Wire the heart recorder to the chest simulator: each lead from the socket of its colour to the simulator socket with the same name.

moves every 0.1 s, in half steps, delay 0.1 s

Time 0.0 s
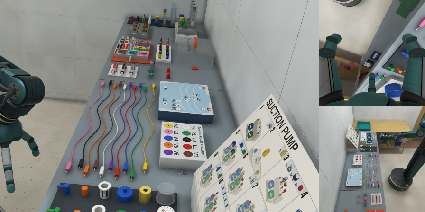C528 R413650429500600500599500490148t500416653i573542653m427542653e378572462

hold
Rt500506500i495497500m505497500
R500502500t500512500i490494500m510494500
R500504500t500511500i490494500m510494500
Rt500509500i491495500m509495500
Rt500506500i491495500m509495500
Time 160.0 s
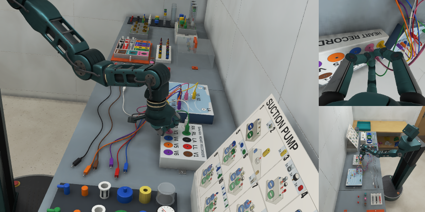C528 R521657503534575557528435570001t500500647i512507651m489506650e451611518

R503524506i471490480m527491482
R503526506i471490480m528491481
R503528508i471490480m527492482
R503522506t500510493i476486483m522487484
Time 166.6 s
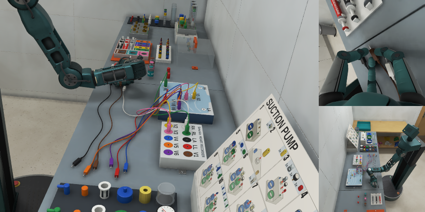C528 R469671617476581554535559427016t500483652i513508652m486508652e425642563

Rt500505500
Rt500506500i502501501
Rt500506500
R500506500
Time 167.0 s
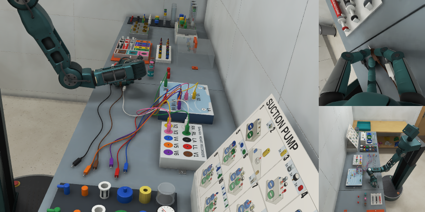C528 R469671617476581554535559427012t500489653i513508652m486508651e425642563

R500498500t500507495i491495496m508495496
R500488500t500505496i493496497m506497497
R500476500t500505497i492495496m508496497
R498468500i491495496m509496497
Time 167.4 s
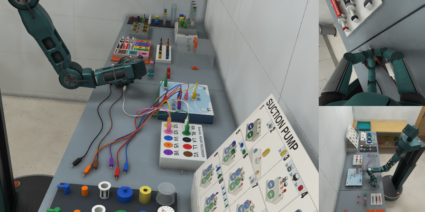C528 R470670617475581553534559427007t500494650i512507652m487508651e425643563

R498470500i490495495m510495495
R500482500t500503499i488494494m511495494
Rt500504498i487494493m512494493
R500498500i486494492m513494493
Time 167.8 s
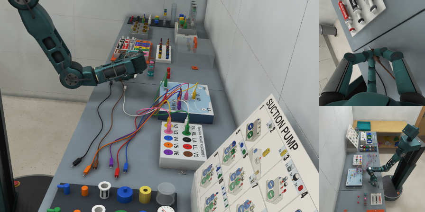C528 R469665617475581553535559427006t500495651i512507652m488507651e426642563

Rt500504498i485493492m514494493
R500498500t500505498i483493491m515494492
R508488497i482493490m517493491
R515472495497500496500t500505497i481492489m518493490
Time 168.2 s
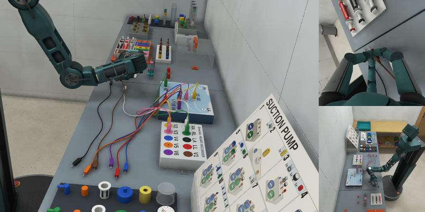C528 R469664617475581553535559427004t500496650i512507652m488507651e426642563

R523460490494500489500t500506497i480492488m519492489
R528454487491500481500t500507496i479492487m520492488
R536448484490502473500i478491486m521492487
R541444481489506467500i476491484m522492486
